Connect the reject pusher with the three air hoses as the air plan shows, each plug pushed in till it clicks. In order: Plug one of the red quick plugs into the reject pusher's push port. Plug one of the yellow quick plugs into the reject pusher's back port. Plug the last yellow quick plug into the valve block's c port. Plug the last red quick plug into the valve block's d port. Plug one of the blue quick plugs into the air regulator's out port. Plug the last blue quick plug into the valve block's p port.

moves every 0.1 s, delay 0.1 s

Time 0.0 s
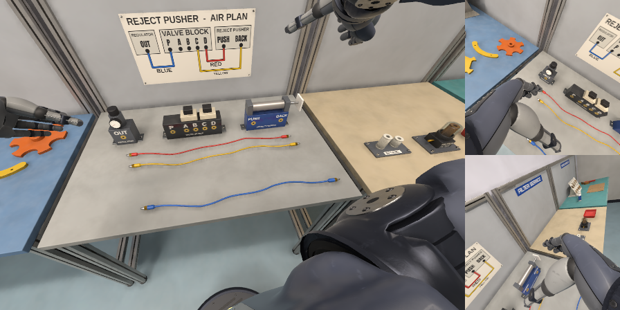C549 R541527355469557576593500537096t515488623i521606624m504606625r487607622l472604602e608501286 L410567334557567548580470447096t515512623i521394624m504394625r487393622l472396602e381578238 E468549

hold
B500500498
B500500493
B501500485
B501500478
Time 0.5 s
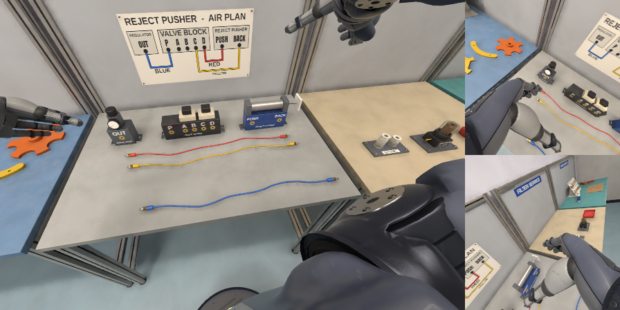C549 R541527355470557576593500537096t515488623i521606624m504606625r487607622l472604602e607501287 L410567334557567548580470447096t515512623i521394624m504394625r487393622l472396602e381578237 E468549

L501500501 B501500471
R502500500 B501500464
B501500457
L501499500 B502500451
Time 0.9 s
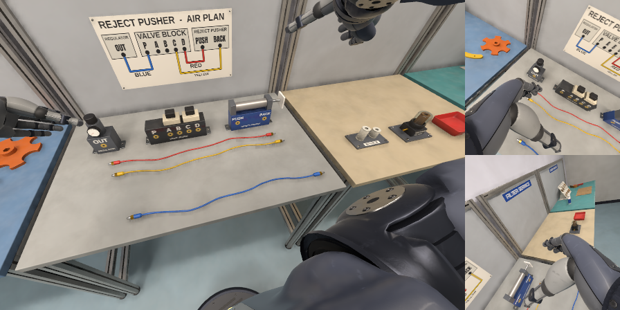C549 R542527355470557576593500537096t515488623i521606624m504606625r487607622l472604602e607501287 L410567334557567548580470447096t515512623i521394624m504394625r487393622l472396602e381578236 E468549

B502500446
L501500501 B502500440
B502500435
B503500431
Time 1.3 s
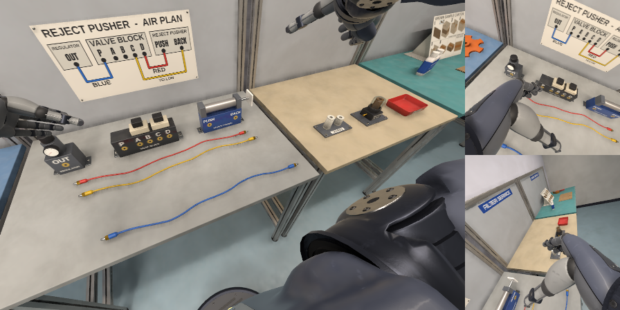C549 R542527355470557576593500537096t515488623i521606624m504606625r487607622l472604602e607501288 L410567334557567548580470447096t515512623i521394624m504394625r487393622l472396602e381578235 E468549

B503500427
R501500500 B503500424
B503500421
R501500499 L501500500 B503500419
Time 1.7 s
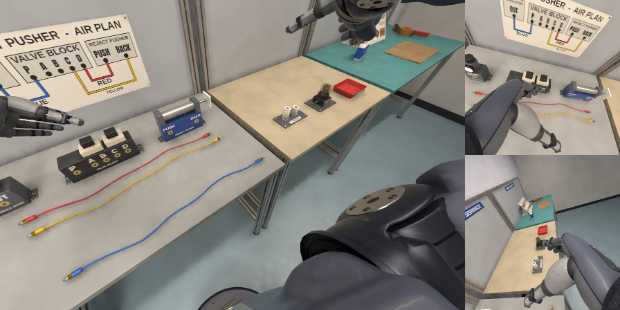C549 R542527355469557576593500537096t515488623i521606624m504606625r487607622l472604602e606502289 L410567334557567548580470447096t515512623i521394624m504394625r487393622l472396602e381578234 E468549

B503500416
B503500415
B503500415
B503500416
